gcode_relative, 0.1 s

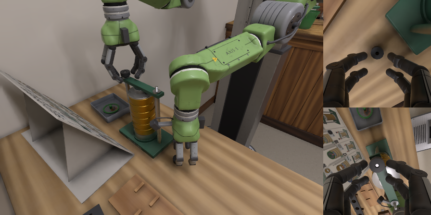R 603 -68 237, 0 0 -100, -97 24 0, 35, tips 18 -25 147, 18 26 147, -18 25 146, -18 -25 147. L 573 143 42, 0 0 -100, -62 -78 0, 38, tips 19 27 147, 18 -27 147, -18 -27 146, -18 27 147. Camera 830 355 464, -51 -61 -60, -75 66 -3

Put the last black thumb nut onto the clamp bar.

T1 G91 G1 X-4.3 Y-0.7 Z0.0 A0.0 B0.1 C12.7 S35.5
T2 G91 G1 X0.0 Y0.0 Z0.0 A0.0 B0.0 C0.0 S38.1
